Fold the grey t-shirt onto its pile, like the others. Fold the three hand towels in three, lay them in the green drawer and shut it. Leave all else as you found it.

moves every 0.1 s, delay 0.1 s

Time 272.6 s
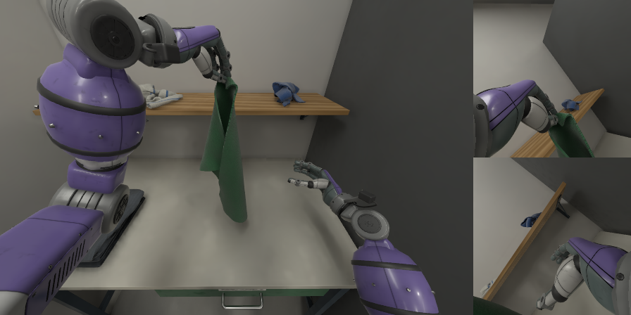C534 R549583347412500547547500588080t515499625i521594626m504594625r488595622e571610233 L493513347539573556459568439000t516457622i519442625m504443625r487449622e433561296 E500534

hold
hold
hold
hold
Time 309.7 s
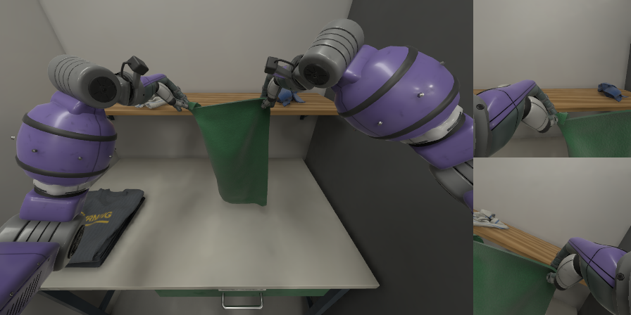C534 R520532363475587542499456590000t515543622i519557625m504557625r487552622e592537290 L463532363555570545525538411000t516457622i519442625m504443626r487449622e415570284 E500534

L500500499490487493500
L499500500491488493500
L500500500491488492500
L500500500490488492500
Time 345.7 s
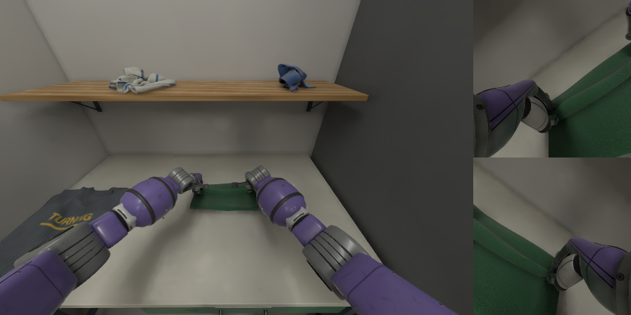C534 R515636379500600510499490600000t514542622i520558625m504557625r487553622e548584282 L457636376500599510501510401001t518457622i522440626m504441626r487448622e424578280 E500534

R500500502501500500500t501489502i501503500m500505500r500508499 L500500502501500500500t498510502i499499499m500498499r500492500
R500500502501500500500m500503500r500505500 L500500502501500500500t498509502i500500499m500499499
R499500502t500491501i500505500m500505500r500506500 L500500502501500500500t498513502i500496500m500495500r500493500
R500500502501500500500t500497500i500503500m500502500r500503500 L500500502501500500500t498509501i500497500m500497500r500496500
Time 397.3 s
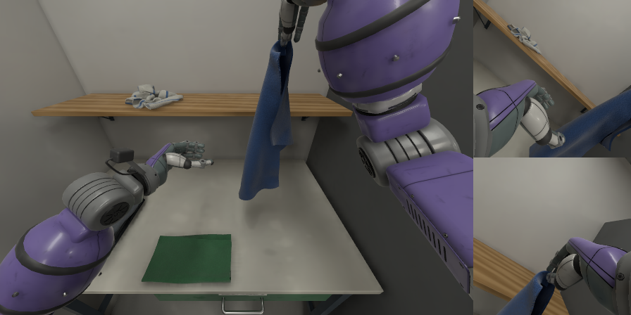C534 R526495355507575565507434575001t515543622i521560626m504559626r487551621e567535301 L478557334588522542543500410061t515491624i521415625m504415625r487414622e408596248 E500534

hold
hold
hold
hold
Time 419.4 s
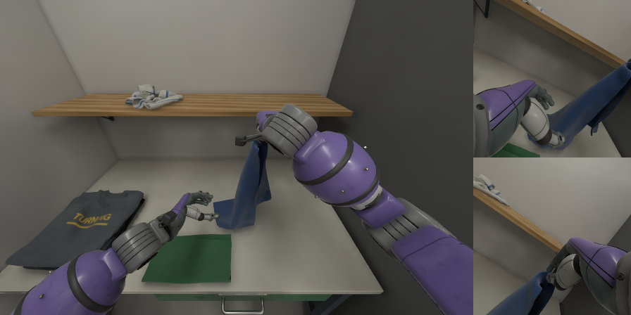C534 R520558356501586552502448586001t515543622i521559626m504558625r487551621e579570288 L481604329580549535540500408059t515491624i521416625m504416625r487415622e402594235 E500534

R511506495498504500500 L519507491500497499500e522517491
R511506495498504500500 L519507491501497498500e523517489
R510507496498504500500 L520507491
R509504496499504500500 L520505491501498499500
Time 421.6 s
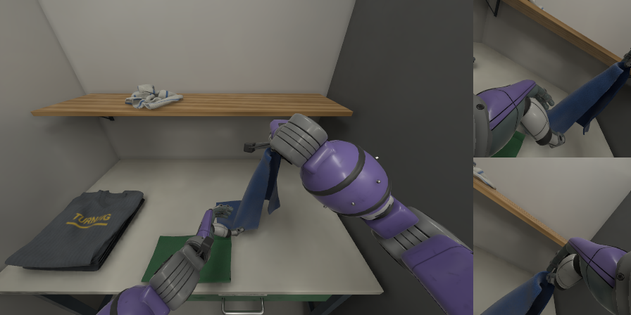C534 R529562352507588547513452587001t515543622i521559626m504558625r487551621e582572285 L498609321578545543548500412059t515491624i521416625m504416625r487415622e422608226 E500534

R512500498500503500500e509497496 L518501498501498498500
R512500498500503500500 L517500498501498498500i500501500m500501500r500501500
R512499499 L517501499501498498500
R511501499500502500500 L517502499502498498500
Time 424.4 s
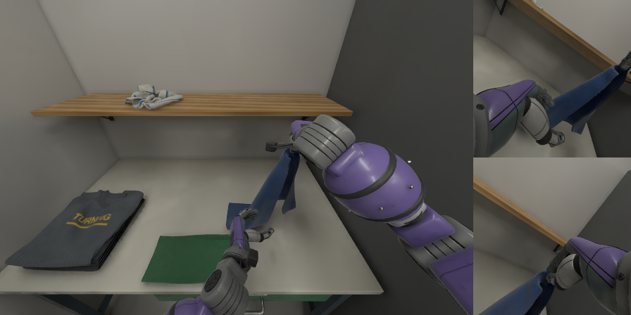C534 R543562350511588546522452585001t515543622i521559626m504558625r487551621e591572279 L520610320578536551555500416056t515489624i521418625m504418625r487417622e442613225 E500534

hold
hold
hold
hold
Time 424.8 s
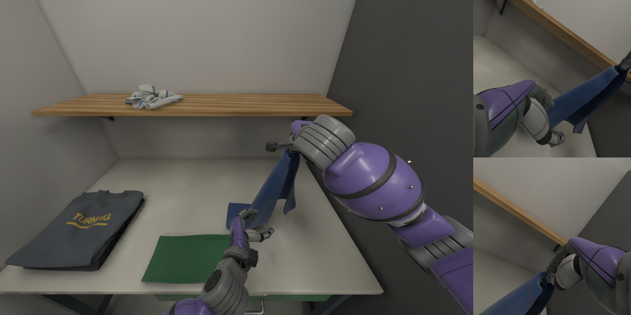C534 R543562350511588546522452585001t515543622i521559626m504558625r487551621e591572279 L520610320578536551555500416056t515489624i521418625m504418625r487417622e442613225 E500534

hold
hold
hold
hold
hold
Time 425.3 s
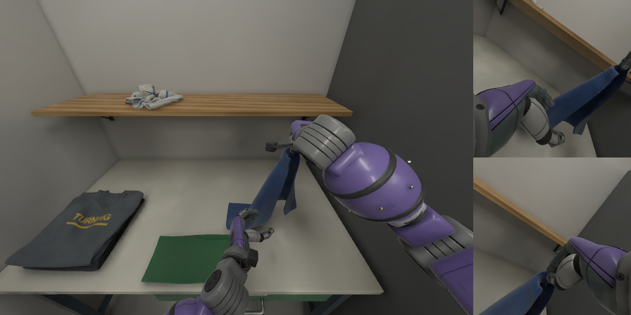C534 R543562350511588546522452585001t515543622i521559626m504558625r487551621e591572279 L520610320578536551555500416056t515489624i521418625m504418625r487417622e442613225 E500534

hold
hold
hold
hold
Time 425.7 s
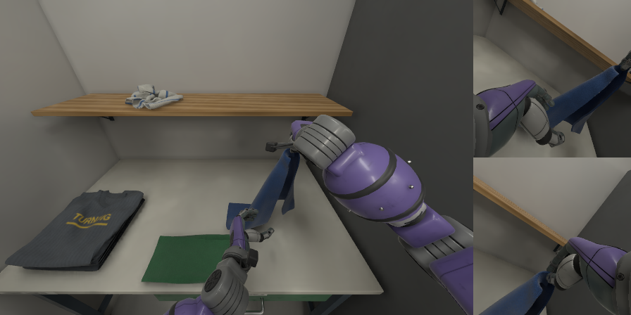C534 R543562350511588546522452585001t515543622i521559626m504558625r487551621e591572279 L520610320578536551555500416056t515489624i521418625m504418625r487417622e442613225 E500534

L512500506t500499500
L524500512500499499500t500498500i500501500r500501500e521501516
L530500515501498499500t500499500e522500524
L527501514500498499500t500499500e518498526
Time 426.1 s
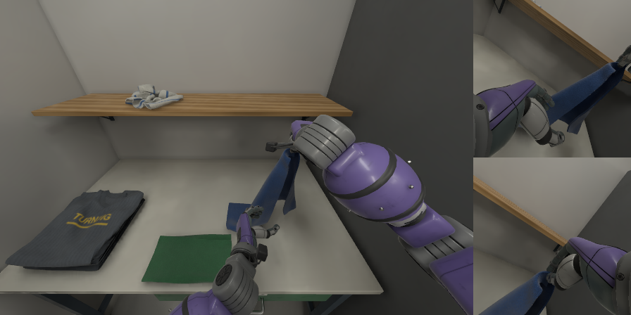C534 R543562350511588546522452585001t515543622i521559626m504558625r487551621e591572280 L526610323578535552555500417055t515488624i521418625m504418625r487417622e447613228 E500534

L524501513500498499500m500501500e515498525
L522500512e513497524
L519501511501499500500e513497518
L517501511e514496514
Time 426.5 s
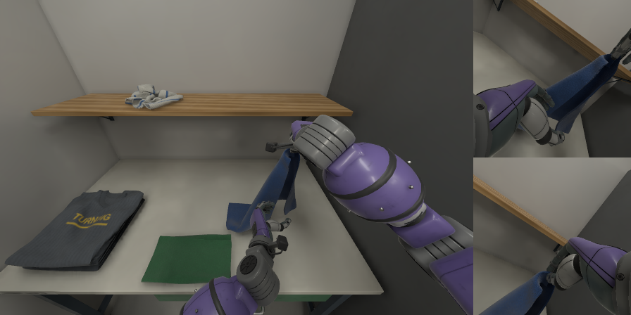C534 R543562350511588546522452585001t515543622i521559626m504558625r487551621e591572279 L536610328577534554558500418054t515488624i521419625m504418625r487418622e453612238 E500534

L516504510500500500500e510495515
L514505509e506495518
L513506509e507495516
L512507509e509497510
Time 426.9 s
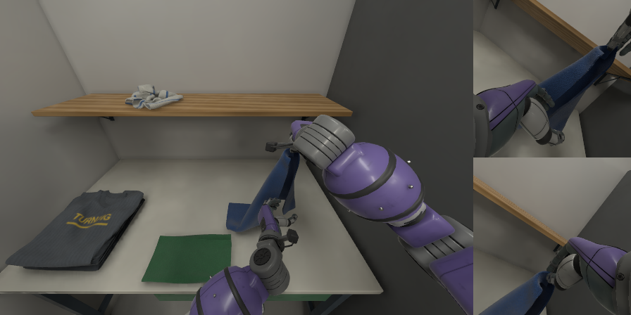C534 R543562351511588546522452585001t515543622i521559626m504558625r487551621e591571279 L542612332577534554558500418054t515488624i521419625m504419625r487418622e458611245 E500534

L511507508e508496510
L508508507e505497510
L504504504e502497507
hold
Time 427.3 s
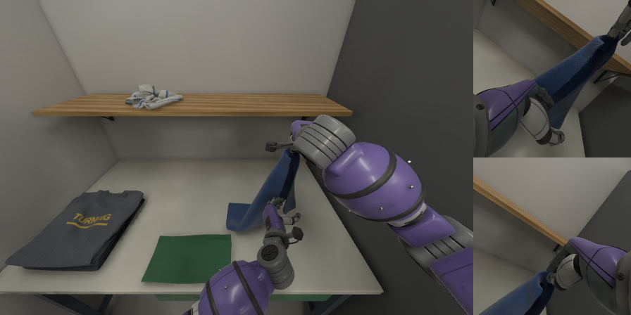C534 R543562350511588546522452585001t515543622i521559626m504558625r487551621e591571279 L546614335577534554558500418054t515488624i521419625m504419625r487418622e461609249 E500534

L500500500
hold
hold
hold
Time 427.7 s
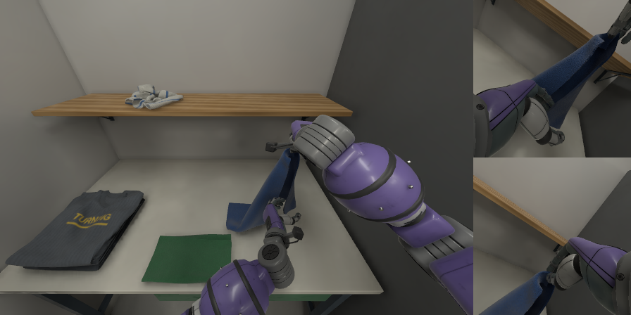C534 R543562351511588546522452585001t515543622i521559626m504558625r487551621e591572279 L546615336577534554558500418054t515488624i521419625m504419625r487418622e461609250 E500534

hold
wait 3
Lt500497500i500503500m500503500r500503500
Lt500496500i500502500m500501500r500506500
L499500501t500488499i500506499m500503499r500506500e496499506
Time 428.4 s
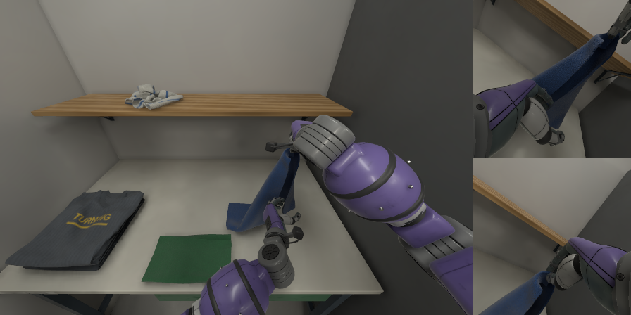C534 R543562351511588546522452585001t515543622i521559626m504558625r487551621e591572279 L546615336577534554558500418052t515487624i521420625m504420625r487419622e461609250 E500534

Lt500498500i500501500m500501500r500503500
Lt500492500i500505500m500504500r500504500
Lt500505501i500499501m500501501r500498500
Lt500500501i500502500m500502500r500501500
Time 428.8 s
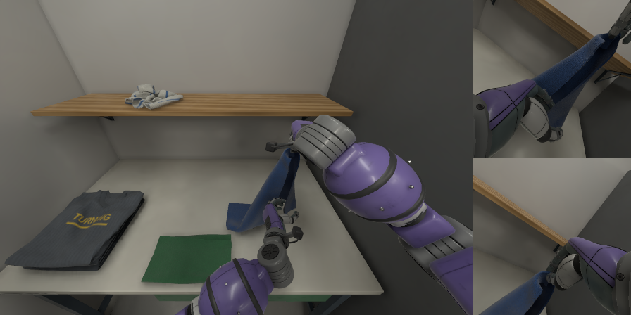C534 R543562350511588546522452585001t515543622i521559626m504558625r487551621e591572279 L546615336577534554558500418041t515479624i521424625m504423625r487425622e460608251 E500534

Lt500499500i500502500m500501500r500504500
Li500504500m500504500r500504500
L500500501i500504500m500505500r500503500
L499500501t500498500i500501500m500501500r500503500
Lt500491498i500504499m500501499r500503500
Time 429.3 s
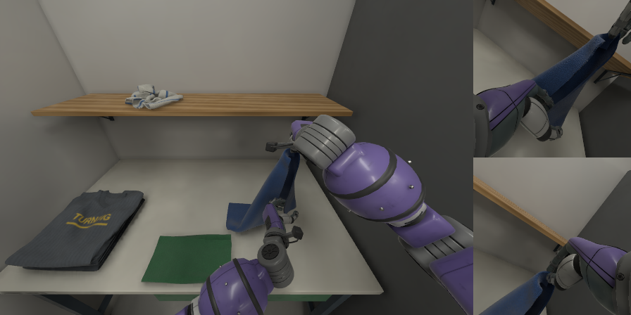C534 R543562350511588546522452585001t515543622i521559626m504558625r487551621e591572279 L546615336577534554558500418037t516479624i521427625m504426625r487428622e460608251 E500534

Lt500498500i500502500m500501500
Lt500494499i500505500m500503500r500504500
Lt499501501i500503501m500504501r500501500
Lt500501500i500501500m500501500r500502500
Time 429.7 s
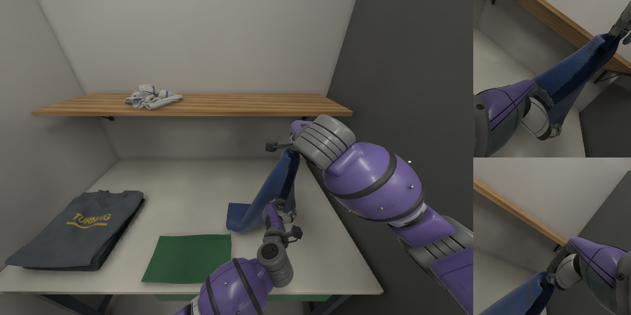C534 R543562350511588546522452585001t515543622i521559626m504558625r487551621e591572279 L546615336577534554558500418030t515474624i521430625m504428625r487431622e460608252 E500534

Lt500494499i500504499m500502499r500503500
Lt500501501i500501500m500501500r500501500
Lt500497500i500503500m500505500r500502500
Lt500500501
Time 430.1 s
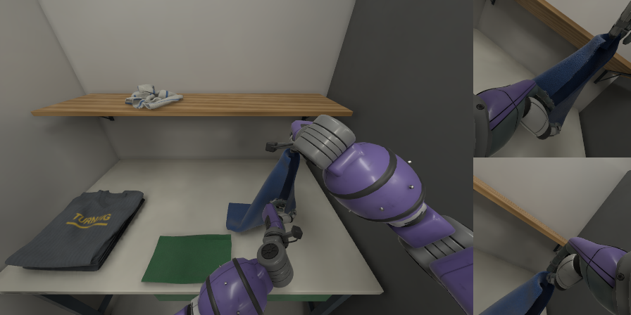C534 R543562350511588546522452585001t515543622i521559626m504558625r487551621e591572279 L546615336577534554558500418023t515471624i521434625m504430625r487434622e460608252 E500534

L500500501t500499500i500501500m500500499r500503500
Lt500495499i500503500m500500499r500504500
Lt500498500i500502500m500503500
Lt500497500i500504500m500503501
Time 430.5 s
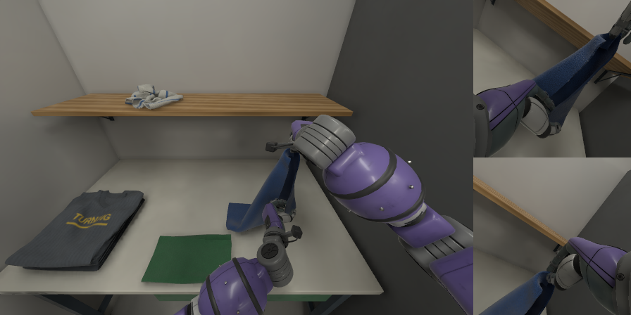C534 R543562350511588546522452585001t515543622i521559626m504558625r487551621e591572279 L545615336577534554558500418021t515471624i521435625m504433624r487436622e460608252 E500534

Li500502500m500503501
Lm501500500r500502500
Lt501490497i500506498m500503499r500504500
Lt500499500i500501500m500503500r500500499
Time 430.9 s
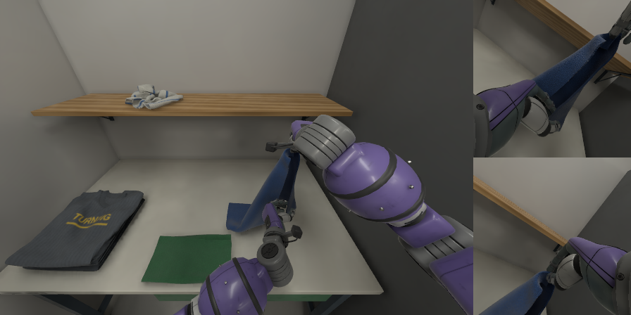C534 R543562350511588546522452585001t515543622i521559626m504558625r487551621e591572279 L546615336577534554558500418015t515468624i521439625m504436625r488439622e460608252 E500534

Lt499498500i500503500m500504500r500502500
Lm500504500
Lt500496499i500503499m500501499r500504500
Lt502484495i500508497m500504498r500504500
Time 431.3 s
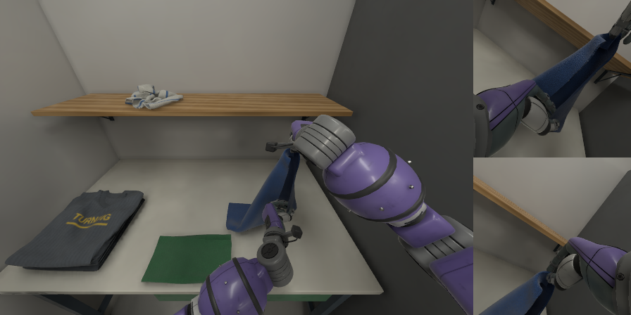C534 R543562350511588546522452585001t515543622i521559626m504558625r487551621e591572279 L546615336577534554558500418008t515465624i521442625m504441625r487441622e460608252 E500534

Lt503475489i499514494m500507497r500504500
Lt503475488i499514494
Lt503475488i499515494m500506498
hold
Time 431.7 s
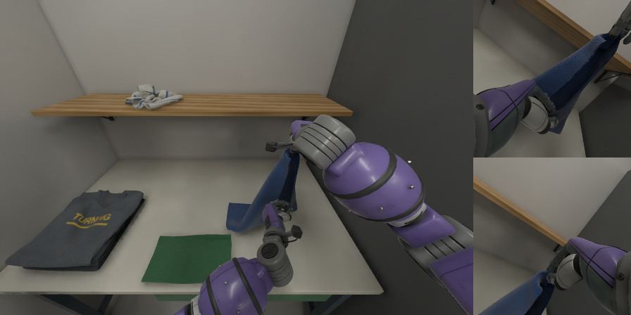C534 R543562350511588546522452585001t515543622i521559626m504558625r487551621e591572279 L546615336577534554558500418001t515460623i520443624m504444623r487446622e460608252 E500534

Li499516494m500506498r500501500
Lt503475488
Li499517493m501506498r500502500
Lt504474488m501506498
Li500518493
hold
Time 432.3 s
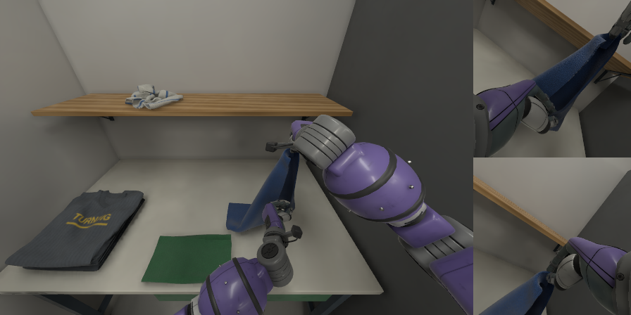C534 R543562350511588546522452585001t515543622i521559626m504558625r487551621e591572279 L546615336577534554558500418000t515459623i520443625m504445624r487448622e460608252 E500534

Lt504474487m500507497r500501500
Lt505473487
Li502518492
hold
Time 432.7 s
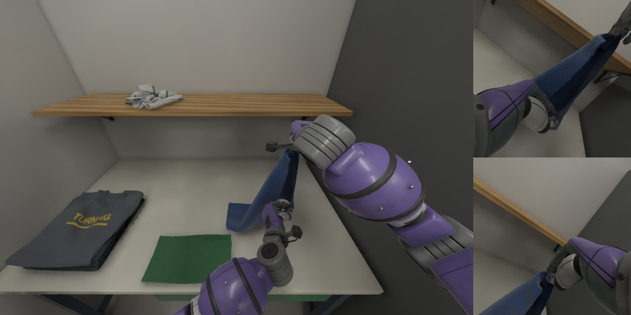C534 R543562350511588546522452585001t515543622i521559626m504558625r487551621e591572279 L546615336577534554558500418000t514460623i518443625m504446624r487449622e460608252 E500534

Li501519492
Lr500501500
hold
hold
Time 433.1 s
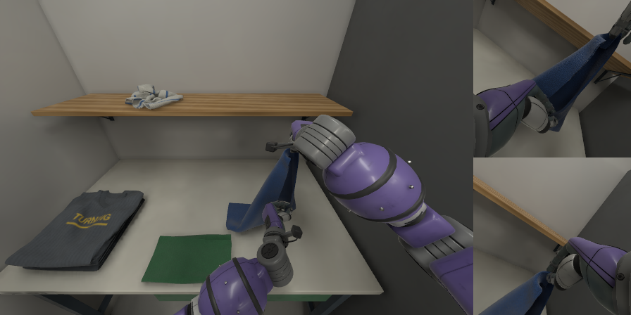C534 R543562350511588546522452585001t515543622i521559626m504558625r487551621e591572279 L546615336577534554558500418000t514460623i517444625m504445624r487449622e460608252 E500534

hold
hold
hold
R499493500500503503500 L488493501500504503500
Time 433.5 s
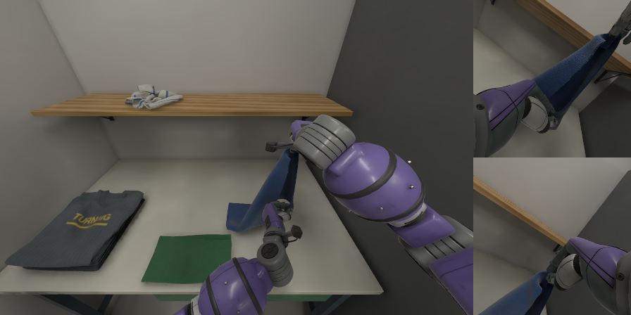C534 R543562350511588546522452585001t515543622i521559626m504558625r487551621e591572279 L546615336577534554558500418000t513460623i517444625m504445624r487450622e460608252 E500534

R498486500499505507500 L476485501500507506500
R496482500498506510500 L469481502500509507500e457494515
R496483499498505510500 L469480502500509507500e456490518
R497484499498505509500 L471480502500509507500e457486519
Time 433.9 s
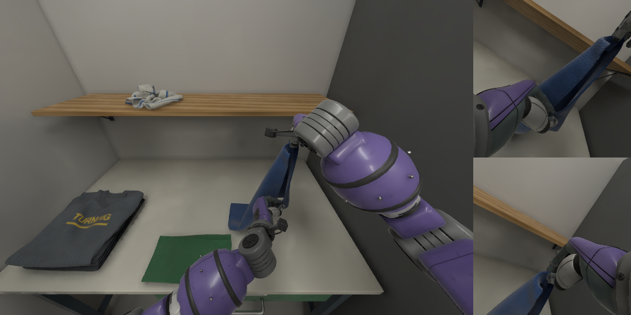C534 R542557350505590544532457584001t515543622i521559626m504558625r487551621e588570283 L536609337579540547550504413000t513460623i517444625m504446624r488450622e450607255 E500534

R497485499499506509500i499480492 L472480502500510507500
R497485499499506510500 L472480502501510507500
R496487499498506509500 L472479503501509507500
R497486499498506509500m501490496e492490510 L473477503501508508500
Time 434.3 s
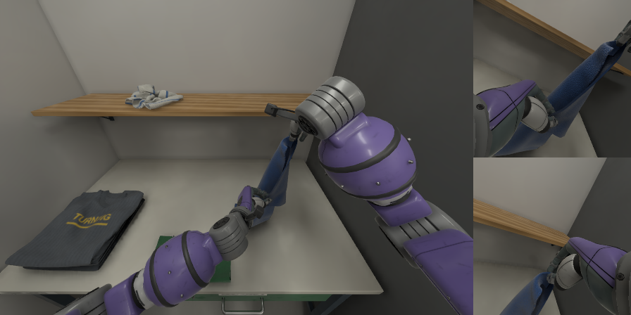C534 R541551350496591542544463582001t514542622i519559626m504558625r487551621e583569286 L525601337580548537537509408000t514460623i517444625m504446624r488450622e433601262 E500534

R496487499498505509500t505524488e506478507 L474477503502506509500
R498488499499505510500e516469505 L474477502503506509500
R498488499499506510500i501480492e517468503 L475477502503506509500t505472486
R497490498498506510500e513472503 L474477503503506510500
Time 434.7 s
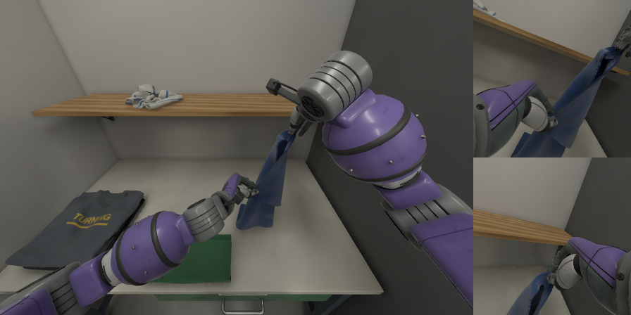C534 R539546349487590541555472579001t514542622i519559626m505558625r487551621e584561290 L514592338577556531527516405000t514460623i516444625m504446624r488450622e419592268 E500534

R497488498498505509500e509475502 L475475503503505510500
R497490498498505510500t503525488e507479501 L475475503503505510500
R496491498498505510500t503525488e505482501 L477475503503505510500
R496492498498506510500e503484501 L477475503503504510500
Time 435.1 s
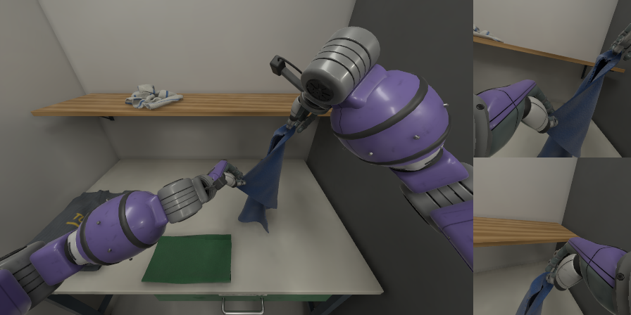C534 R537542349478589540564482575001t516542623i524558626m505558626r487551621e588550290 L503582339570565529517524404000t514460623i516444625m504446624r488450622e408580272 E500534

R496492499498506509500r500499500e502486501 L477475503504503510500
R495492498499505509500m500490495e502486501 L477474503505502510500
R494493498499505510500e501488501 L477475503505502510500
R495494498498505510500e500490501 L479475503505502510500
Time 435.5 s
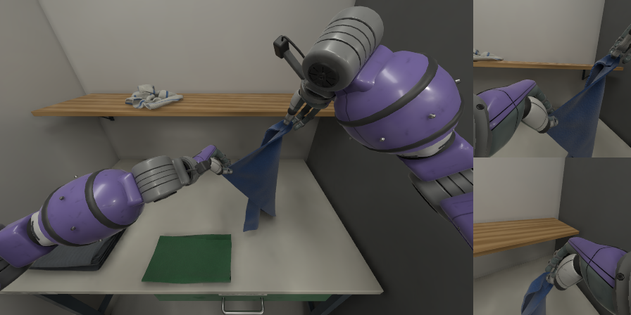C534 R535539348470586540571493570001t515542623i524558626m505558626r487551621e589544291 L494572340561573531510531406000t514460623i516444625m504446624r488450622e400568273 E500534

R495493498498505510500e500491501 L480473504505502510500
R496495498498506509500e500494501 L482475504505502511500
R497497498498506509500e500496501 L484476503505502511500
R498496498499505509500 L488477503505501509500
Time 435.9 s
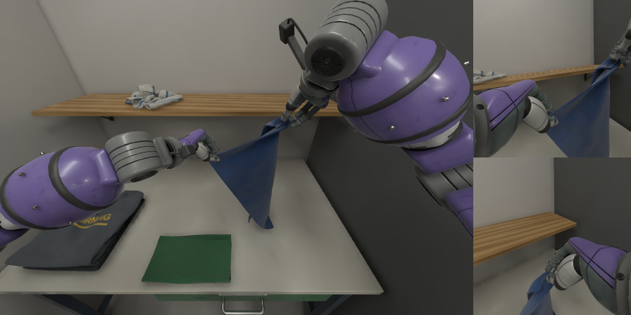C534 R533537347461583541577505564001t515542623i524557626m505558626r487550621e589541291 L485562342551579535502539408000t515460623i516444625m504446624r488450622e395559273 E500534

R498497498499504508500e502498499 L489477503504499508500
R499498498499504507500i496481492 L490478503504499507500
R499498498499504507500e501498499 L490478503504499507500
R499499499498504508500e502498499 L491480503504499507500
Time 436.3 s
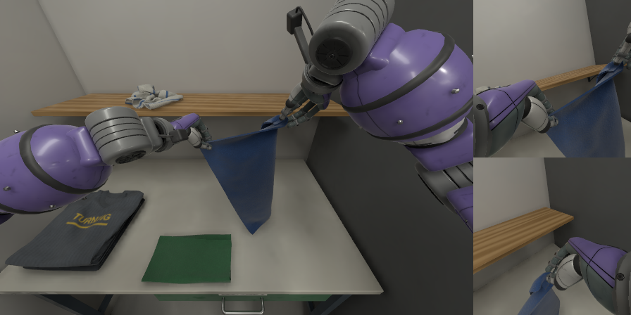C534 R532535346455578542580515558001t514542623i522558626m505558625r487550621e589540291 L480553343542582540497545411000t515460623i516444625m504446624r488450622e394552274 E500534

R499498499498505508500t505526487 L492480503504499507500
R500498499499505508500i498480491e503497498 L493480503504499507500
R499499498499504507500 L494480503504498507500
R500499498499504507500e506496496 L496481503504498508500
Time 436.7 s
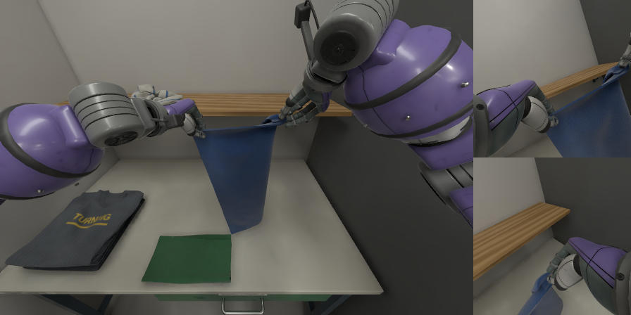C534 R531535346449574544581525553001t512542623i518558626m504557625r487550621e590539291 L477545344533583545494549413000t515460623i516444625m504446624r488450622e394547276 E500534

R500501498498504507500 L498484503503499507500
R501499499499503505500i504480492 L499489502502500504500
hold
hold
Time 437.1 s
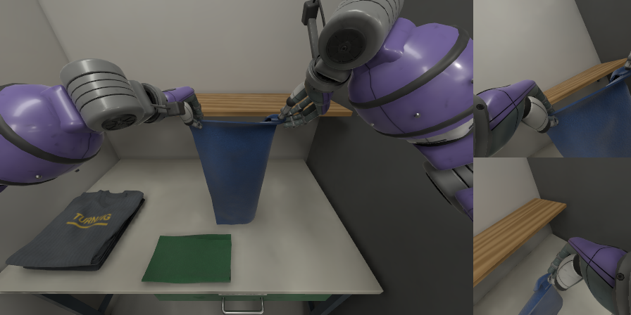C534 R530534346445570545581533548001t513542623i519558626m504557625r487550621e591539290 L476539346525584548491552415000t515460623i516444625m504446624r488450622e395543278 E500534

hold
R501500500
hold
hold
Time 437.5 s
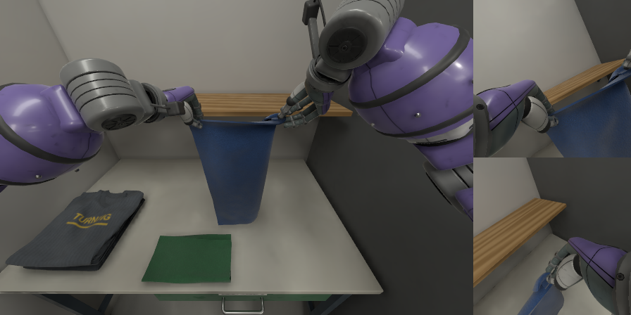C534 R530534346445570545581533548000t514541623i522557626m505557625r487550621e591539290 L476539346526584549491552415000t515460623i516444625m504446624r488450622e395543278 E500534

Rm500491496
hold
hold
hold
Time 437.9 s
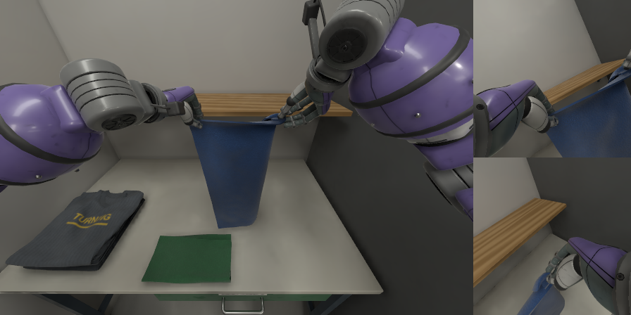C534 R531535346445570545581533548000t514541623i522557626m504556625r487550621e591539290 L476539346526584549491552415000t515460623i516444625m504446624r488450622e395543278 E500534

hold
hold
hold
hold
